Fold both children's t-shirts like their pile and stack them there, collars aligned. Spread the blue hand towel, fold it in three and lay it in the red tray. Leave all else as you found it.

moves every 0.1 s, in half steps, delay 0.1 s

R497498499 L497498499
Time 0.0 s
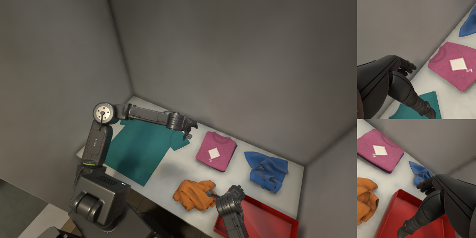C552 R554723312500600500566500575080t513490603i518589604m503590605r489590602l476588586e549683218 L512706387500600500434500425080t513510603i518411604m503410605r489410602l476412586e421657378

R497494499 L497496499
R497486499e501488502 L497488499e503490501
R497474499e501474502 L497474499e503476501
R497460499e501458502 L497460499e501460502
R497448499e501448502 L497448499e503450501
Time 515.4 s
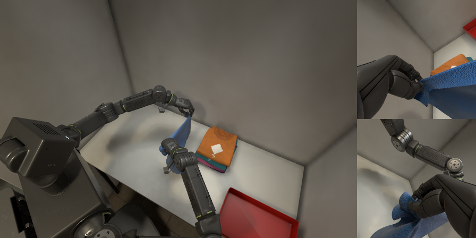C552 R482701360481593532452463580001t518535603i518550606m503547605r489543602l477544592e521676257 L511701413537593495408538512000t515463602i519450606m503453605r490457602l477455592e404689407

hold
hold
R497508499 L498506501
R498518501497502499500 L498516501499498503500
R496532505493504497500 L498530504501498506500
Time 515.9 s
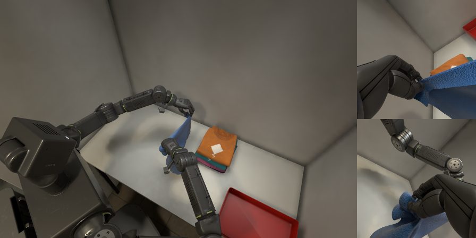C552 R482701360481593532452463580001t518535603i518550606m503547605r489543602l477544592e521676257 L511701413537593495408538512000t515463602i519450606m503453605r490457602l477455592e404689406

R495542508492506495500 L494540506501498509500
R493548511492506495500 L491546508502500511500
R490550511492508495500 L489548509502500511500
R483550511490508495500 L485548510502500511500
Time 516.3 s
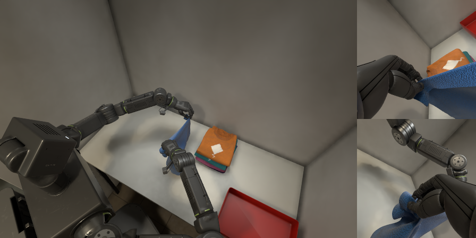C552 R482708362484594529454467582001t518535603i518550606m503547605r489543602l477544592e521678259 L510708414533594496406533512000t515463602i519450606m503453605r490457602l477455592e404691406

R475548513490510495500 L479548511502498511500
R466550517490510495500 L467548516502498511500
R459550521491510494500 L461548520502500511500
R450550526490510495500 L452548525502500511500
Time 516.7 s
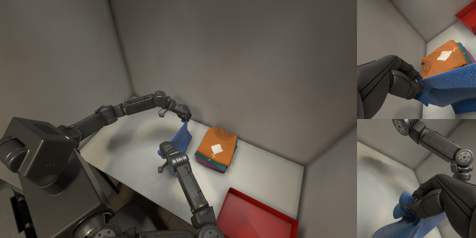C552 R478717364488596524458473587001t518534603i519550606m503547605r489543602l477544592e520681263 L507717417527596497404527511000t515463602i519450606m503453605r490457602l477455592e402693405

R445548529490510495500 L447548528502500511500
R439550531490510495500 L444548531502500511500
R437548532491510496500 L442548532502500511500m500505498
R436548533492510495500 L439548531500500512500
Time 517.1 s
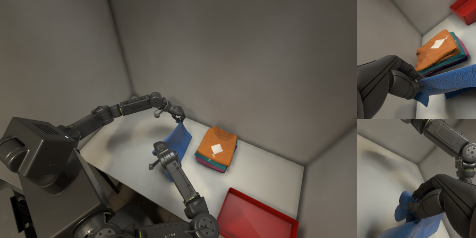C552 R469726369492598518462480590001t518534603i519550606m503547604r489543602l477544592e517686273 L498726422521598498403521512000t515464602i519450606m503453604r490457602l477455592e396695406

R437546535492510495500 L441546530502500511500
R439546531492510495500e463532561 L443546529501500509500l500501500
R443544529493510497500 L447546528501500509500
R444544528493510497500t498518492 L447548528501500509500
